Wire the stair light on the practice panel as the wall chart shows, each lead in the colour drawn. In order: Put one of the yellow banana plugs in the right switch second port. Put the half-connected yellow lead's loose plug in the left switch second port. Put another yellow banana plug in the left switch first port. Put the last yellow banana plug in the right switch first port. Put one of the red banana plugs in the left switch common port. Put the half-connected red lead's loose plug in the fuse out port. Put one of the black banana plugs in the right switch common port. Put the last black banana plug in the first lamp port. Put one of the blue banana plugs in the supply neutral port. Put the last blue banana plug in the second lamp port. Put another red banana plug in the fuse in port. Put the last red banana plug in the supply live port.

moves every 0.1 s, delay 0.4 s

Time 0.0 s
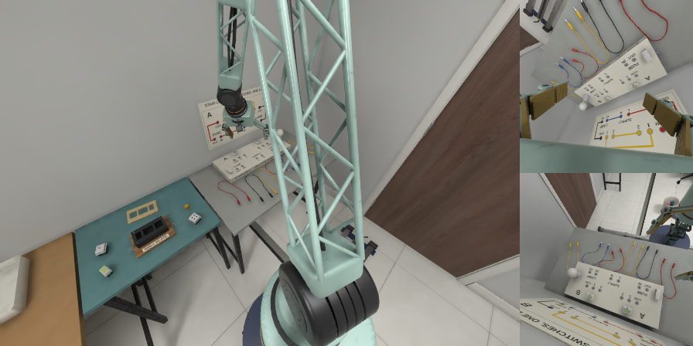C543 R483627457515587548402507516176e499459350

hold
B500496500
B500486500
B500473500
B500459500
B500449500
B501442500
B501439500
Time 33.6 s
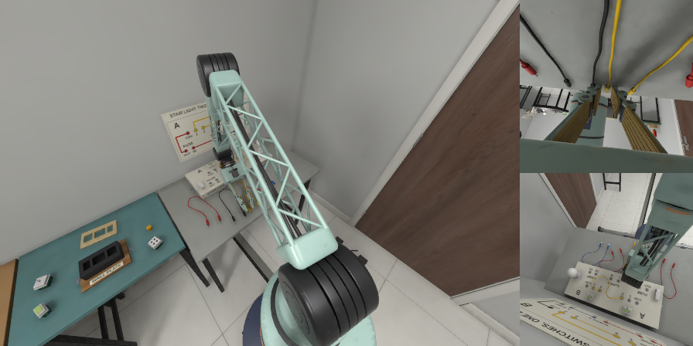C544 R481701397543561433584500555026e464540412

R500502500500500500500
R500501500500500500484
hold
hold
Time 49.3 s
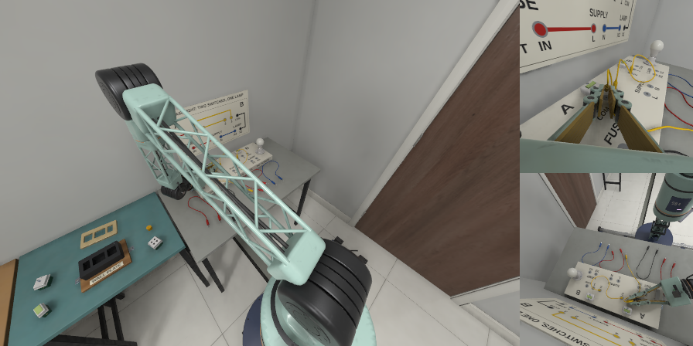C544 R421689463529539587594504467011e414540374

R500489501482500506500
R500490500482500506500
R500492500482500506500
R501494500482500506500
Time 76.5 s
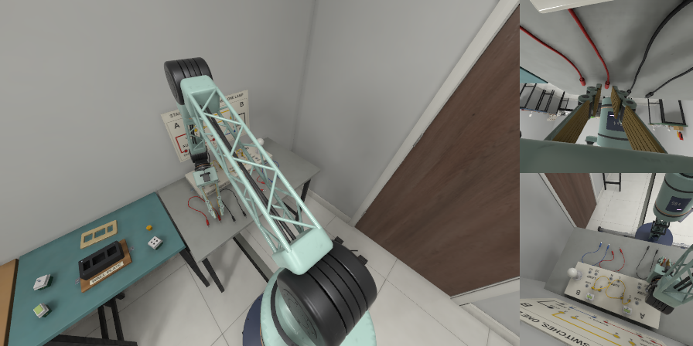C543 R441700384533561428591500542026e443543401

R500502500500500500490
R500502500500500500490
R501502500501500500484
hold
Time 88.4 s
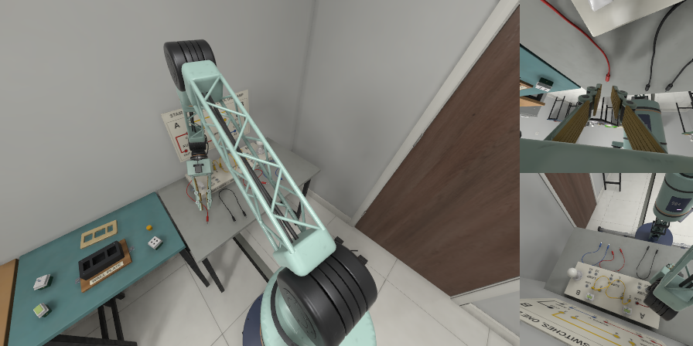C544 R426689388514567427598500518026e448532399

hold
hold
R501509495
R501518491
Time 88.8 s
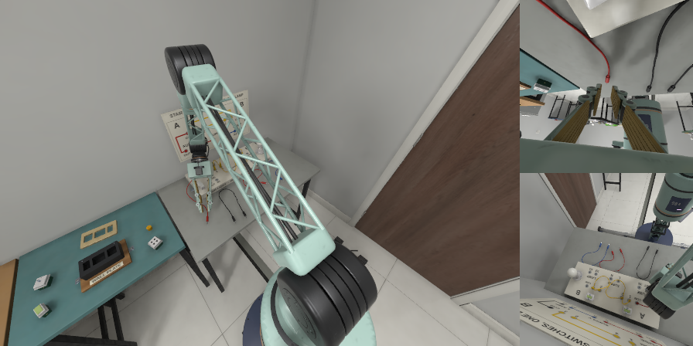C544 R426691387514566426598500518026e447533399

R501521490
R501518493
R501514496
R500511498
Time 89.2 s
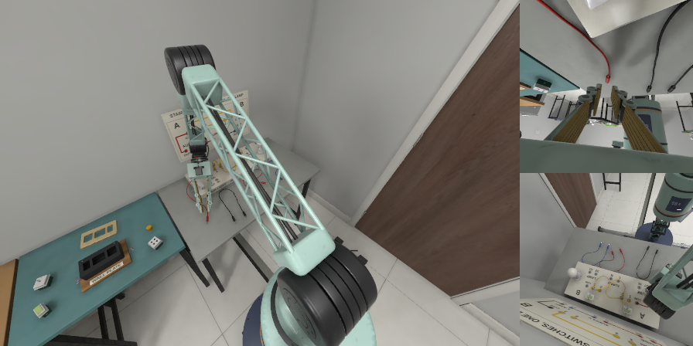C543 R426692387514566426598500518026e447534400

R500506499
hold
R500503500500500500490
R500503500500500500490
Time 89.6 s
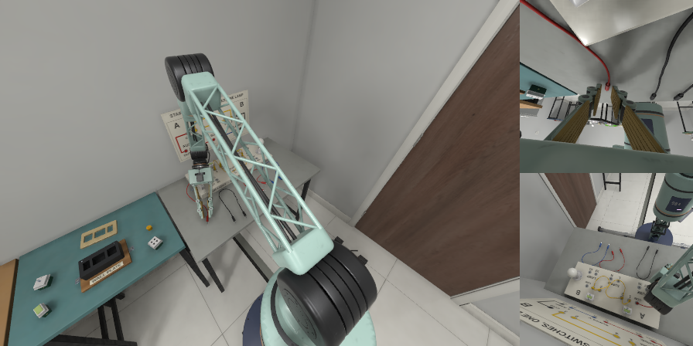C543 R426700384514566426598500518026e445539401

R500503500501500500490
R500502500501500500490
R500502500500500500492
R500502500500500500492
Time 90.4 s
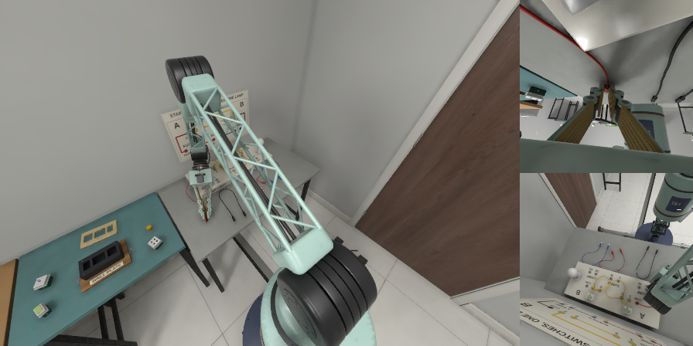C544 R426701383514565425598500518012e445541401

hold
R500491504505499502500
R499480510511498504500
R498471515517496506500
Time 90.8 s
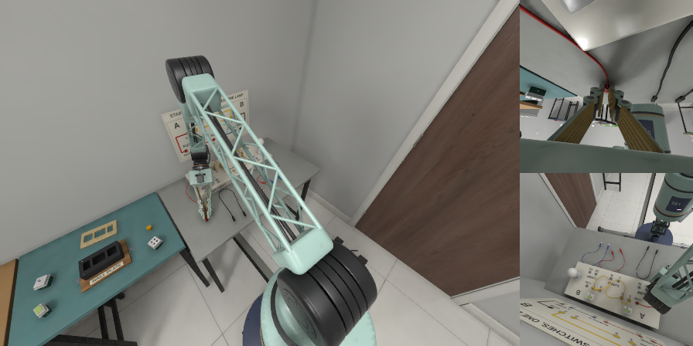C543 R426701384514565426598500518011e445540401

R497470516521495507500
R497471517523494507500
R497473518524493508500
R497477520524492508500
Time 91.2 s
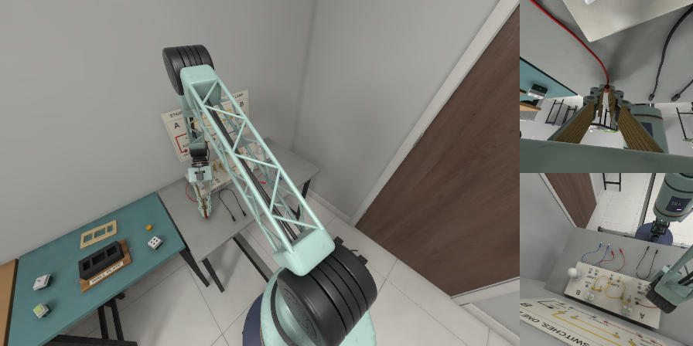C543 R426696386512572432598502520011e446534399

R498480521524492508500
R498482521525492508500
R499483521525492509500
R499485523525493510500
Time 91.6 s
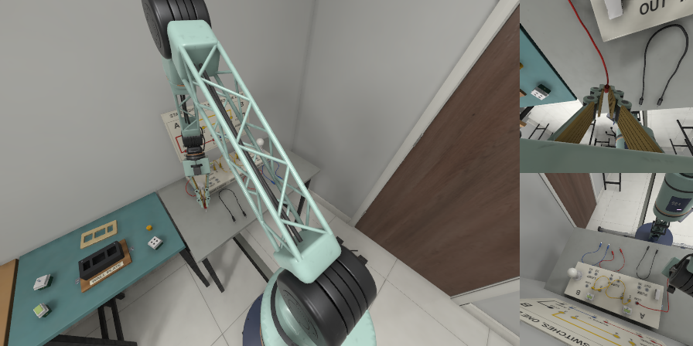C544 R424684394506593463595506531011e453502380

R500487525524494510500
R500491527523497510500
R501493527523499511500
R501496528523499511500
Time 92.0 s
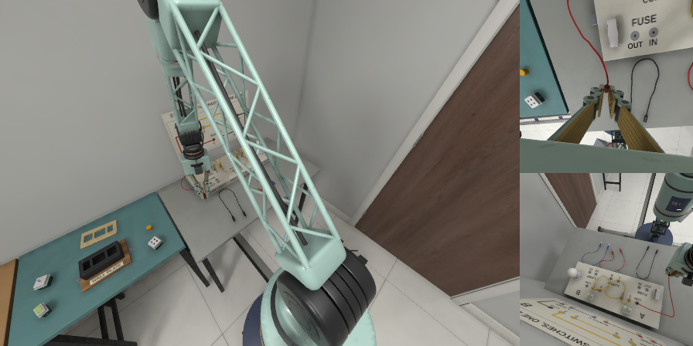C543 R424677402497600492591506542011e457489370

R502499528523496511500
R503503531522496510500
R501507530521495510500
R500511529519495509500
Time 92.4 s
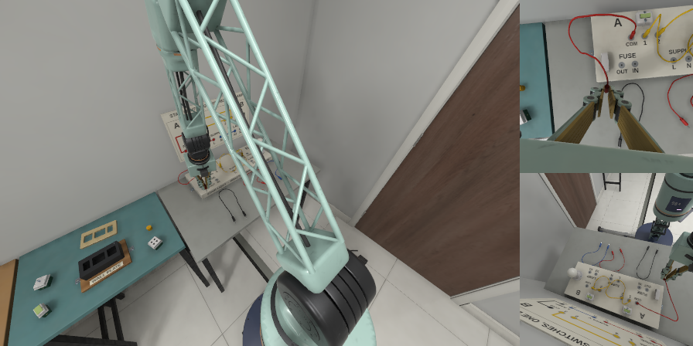C544 R423673413482596523588505547011e462481363

R500518526514497506500
R500521521507499503500
R499519512
R500513505
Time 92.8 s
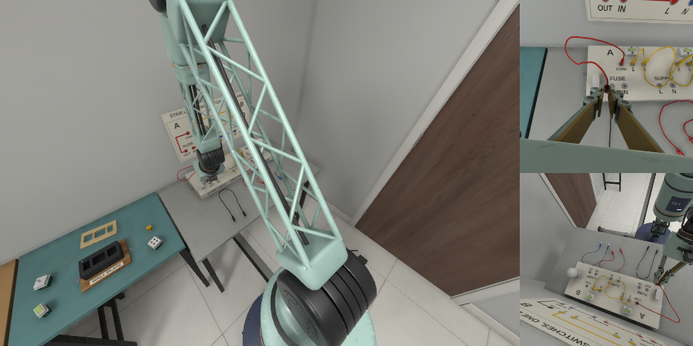C543 R424674425467582548584502555011e462486370

R500507501
hold
R500502500
hold
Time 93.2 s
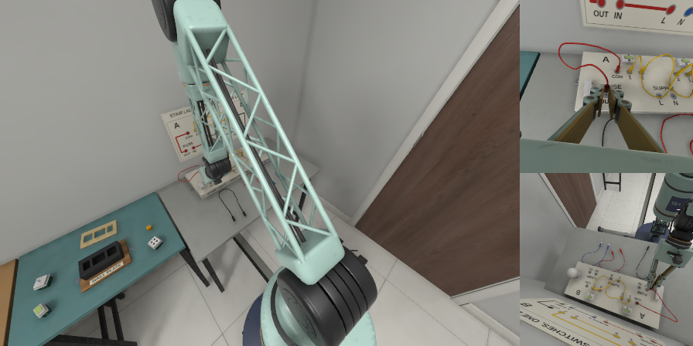C544 R424681432463575554583500556011e459499381

hold
hold
hold
R501502500500500501500
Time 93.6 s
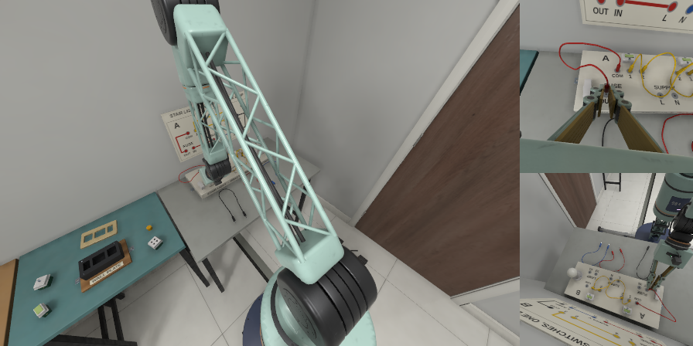C543 R424682432463575554583500556011e458501382

R501504501500500502500
R501505501500500503500
R500506501
R501506500
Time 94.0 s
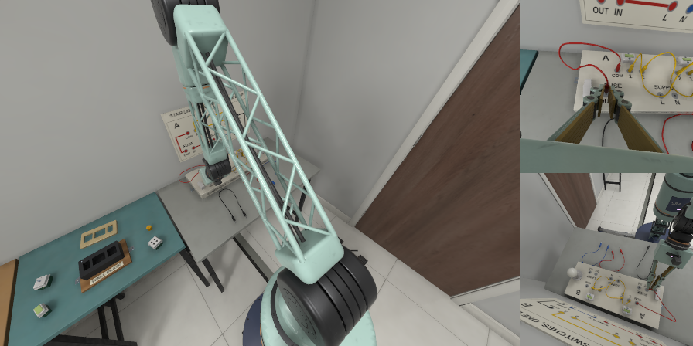C544 R424683432463575554583500556011e458501382

R500506500
R500506500
R500506499
R500507500
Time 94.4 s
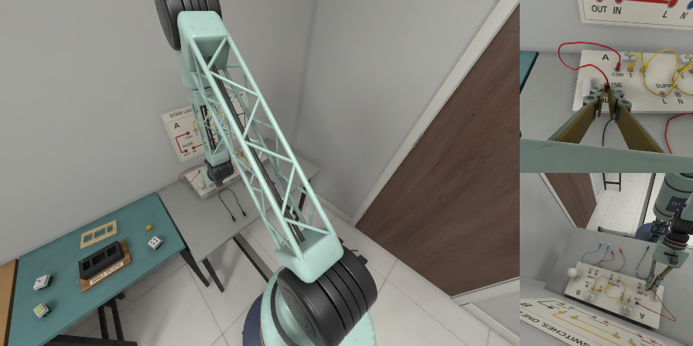C543 R424685433461574554583502556011e458503385

R500506499
R500507500
R500507500
R500508499
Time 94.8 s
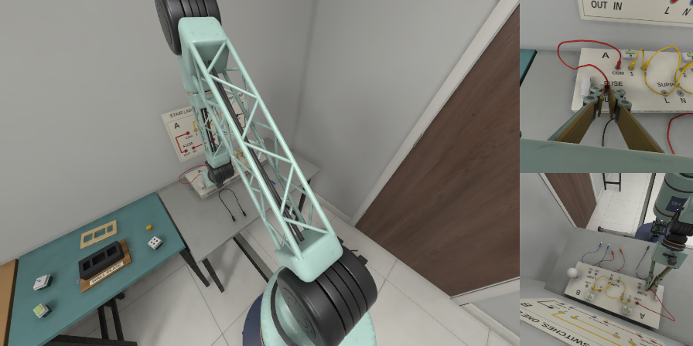C544 R424687433461574555583502556011e457506387

R500509499
R500510499
R500510499
R500511499
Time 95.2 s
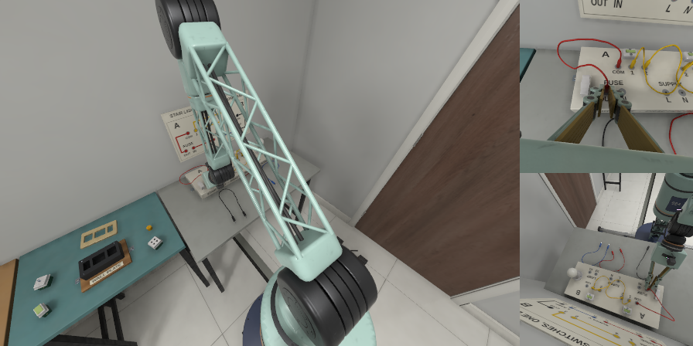C543 R424689433461574555583502556011e456508388

R500513499
R500514499
R500500499498500500500
hold
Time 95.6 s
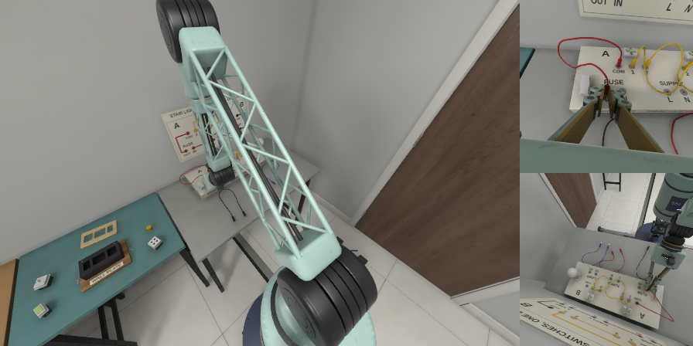C543 R424690433460573556583502556011e455511390

hold
R500501499500500500500
hold
hold
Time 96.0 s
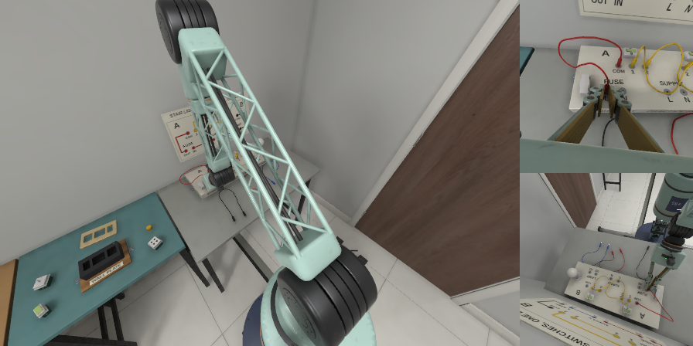C544 R425690433461573556583502556011e455511389

R501500499498500499500
R501499499
hold
hold
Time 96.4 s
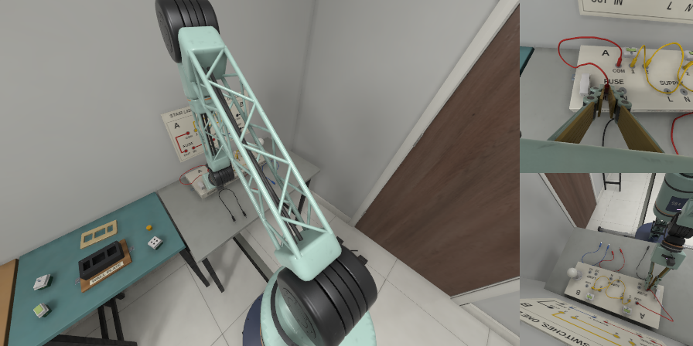C543 R424690433461574556583502556011e455510389

R500500500500500500500
hold
hold
hold
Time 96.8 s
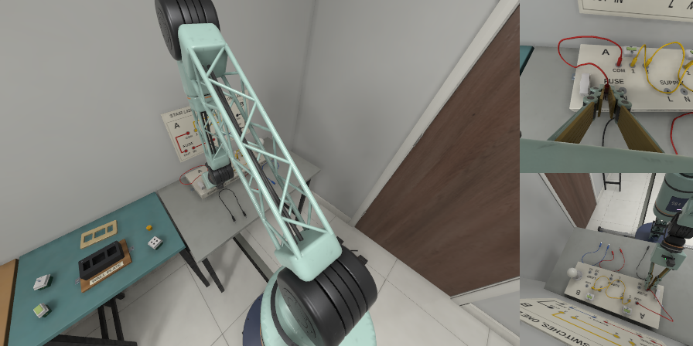C544 R424690433462575554583502556011e456509388

R500500500500500500515
hold
hold
hold
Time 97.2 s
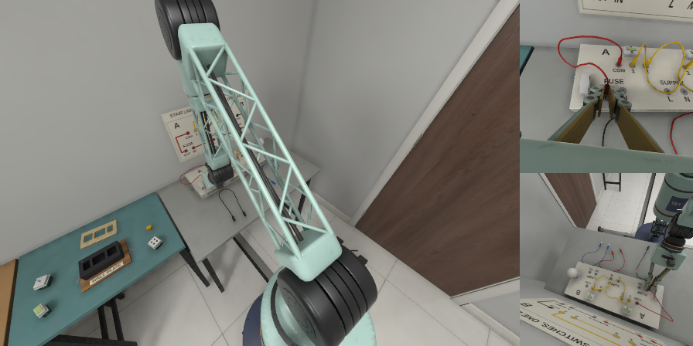C544 R424690433462575554583502556011e456509388

hold
hold
R503497497499500500500
R509487489497500499500
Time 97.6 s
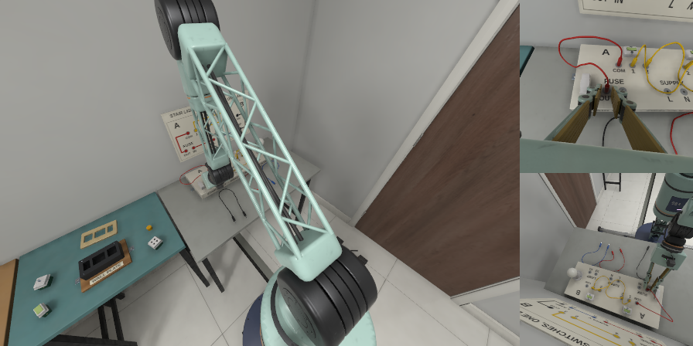C543 R424690433462575554583502556026e456509388

R517478481494500496500
R523475476489500491500
R526478475484500487500
R527482476481501486500
R526485477479501485500
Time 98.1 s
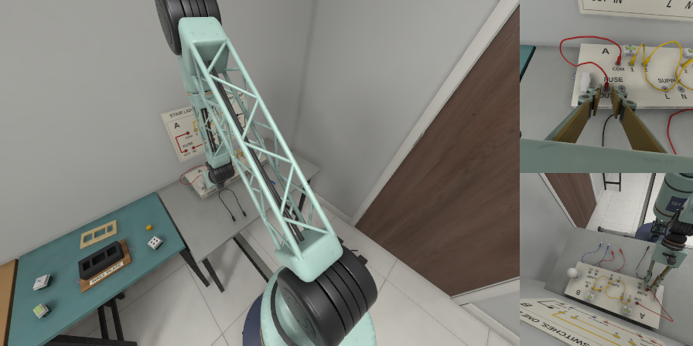C544 R427687430463577552583502556026e457506387

R523491481480501486500
R522493485482501487500
R520495487484501489500
R519497486483501488500
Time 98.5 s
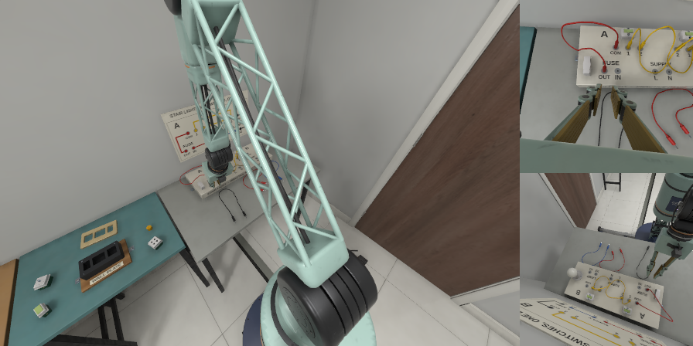C543 R437679420476590535584501555026e467487375

R521499484480501487500
R523501485478501485500
R524503485476501484500
R523504485476501484500
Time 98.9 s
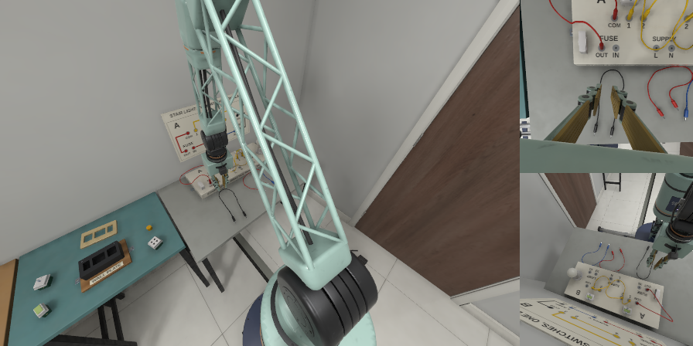C544 R446676413492599512584500554026e472481370

R522507486476501484500
R521509487476502485500
R520511487476502485500
R520513487476501485500
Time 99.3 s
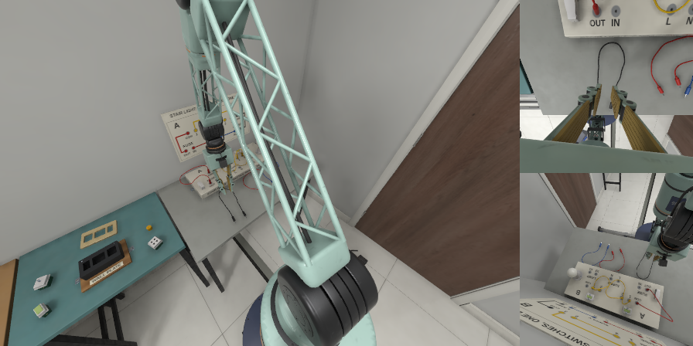C543 R456676406514597478585500553026e471489378

R519515487476501486500
R519518487479502488500
R518521487484502491500
R514519488490501494500
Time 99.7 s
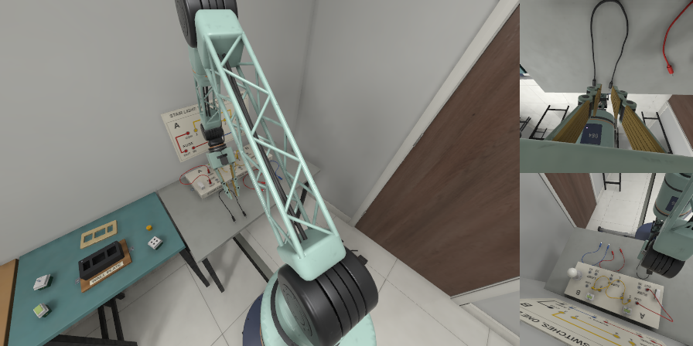C544 R463679401529583452586500551026e467503390

R508514492
R504509495499500499500
R502505498500500499500
hold
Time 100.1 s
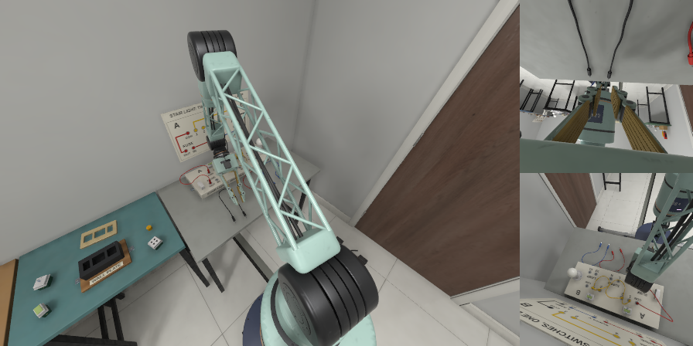C544 R471686396538563432587500549026e463526405

hold
hold
R500500500
hold
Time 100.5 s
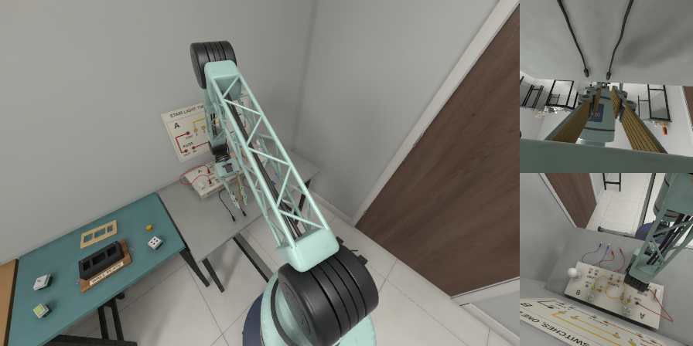C544 R472690394539560430588500548026e463532408

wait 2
R502510496500500501500
R504520492
R505523491501500501500
R504519494
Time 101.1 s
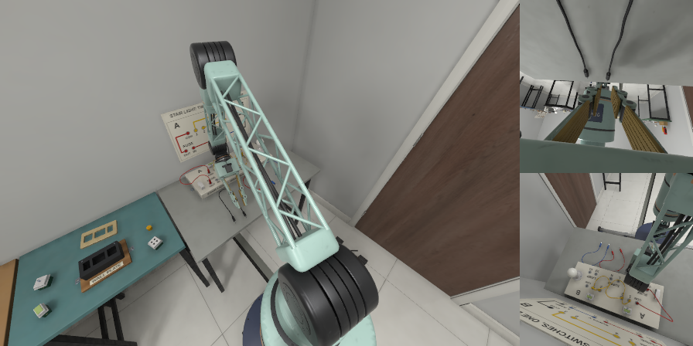C543 R472690394539560430587500548026e462532408

R502515497
R500512499
R500507500
hold
